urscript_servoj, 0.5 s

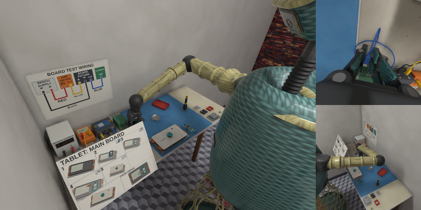R joints 78 58 81 116 66 73 -74, 666 -267 64, 17 -3 -99, 67 73 9, 16. Torso joints 759. Base. Camera 327 486 853, 18 -79 -59, -97 -25 4
servoj([1.3619, 1.0174, 1.4150, 2.0276, 1.1522, 1.2668, -1.2963])
rq_move(219)
set_torso([0.759])
set_base([0.000, 0.000, 0.0000])

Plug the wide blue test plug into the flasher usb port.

servoj([1.3660, 0.9358, 1.4104, 1.8590, 1.3006, 1.2938, -1.5288])
rq_move(255)
set_base([0.000, 0.000, 0.0001])
